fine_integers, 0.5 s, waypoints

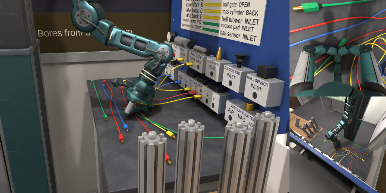R 240 -41 9, -16 51 -85, 69 67 27, 2, tips 0 -11 135, 9 5 135, -5 3 134. Base. Camera 55 -895 375, 25 91 -34, 97 -26 1
24040,-4137,858,-9823,-25492,-6150,183,0,-1089,13499,937,541,13478,-514,297,13414,0,0,0

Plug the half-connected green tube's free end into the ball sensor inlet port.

25315,-6340,3658,-9831,-25459,-6149,0,0,-726,13684,567,301,13582,-382,178,13641,40,0,14
